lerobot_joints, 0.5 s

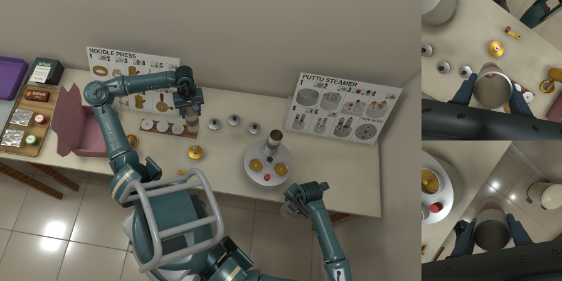R joints 116 55 -106 115 -74 88 -117, 403 -227 220, -1 0 -100, -8 -100 0, 53. L joints 133 66 -121 108 -61 91 94, 389 299 262, -9 -17 -98, -82 57 -2, 53. Torso joints 397. Base. Camera 36 -165 1395, 27 27 -93, 70 -71 0
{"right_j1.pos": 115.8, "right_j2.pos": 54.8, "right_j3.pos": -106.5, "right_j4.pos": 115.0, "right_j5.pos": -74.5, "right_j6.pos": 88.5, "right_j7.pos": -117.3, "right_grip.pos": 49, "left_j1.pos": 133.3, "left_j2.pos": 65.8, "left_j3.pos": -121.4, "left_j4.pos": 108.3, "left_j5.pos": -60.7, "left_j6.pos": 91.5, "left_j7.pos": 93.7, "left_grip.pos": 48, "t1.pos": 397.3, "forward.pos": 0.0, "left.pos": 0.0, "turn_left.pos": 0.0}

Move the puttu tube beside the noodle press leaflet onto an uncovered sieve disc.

{"right_j1.pos": 116.1, "right_j2.pos": 54.7, "right_j3.pos": -106.4, "right_j4.pos": 115.4, "right_j5.pos": -74.4, "right_j6.pos": 88.6, "right_j7.pos": -116.8, "right_grip.pos": 40, "left_j1.pos": 133.5, "left_j2.pos": 66.3, "left_j3.pos": -121.4, "left_j4.pos": 108.6, "left_j5.pos": -60.7, "left_j6.pos": 91.6, "left_j7.pos": 93.7, "left_grip.pos": 40, "t1.pos": 397.4, "forward.pos": 61.4, "left.pos": -38.0, "turn_left.pos": 0.0}
